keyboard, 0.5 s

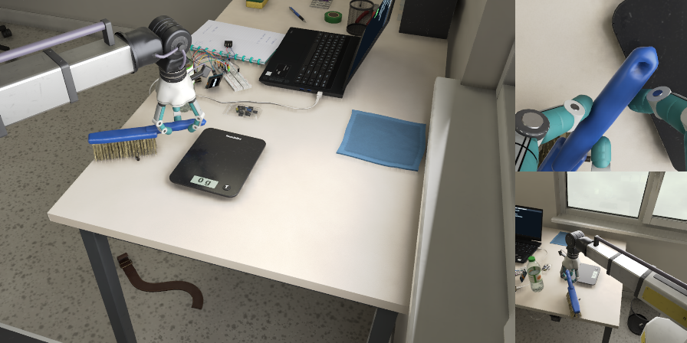R -187 734 1005, -3 99 14, 23 14 -96, 36, tips 0 -16 150, 27 17 146, -26 15 145. Camera 1544, 0 66 75, 100 -1 0

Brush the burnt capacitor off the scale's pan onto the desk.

> d2 s9 x14
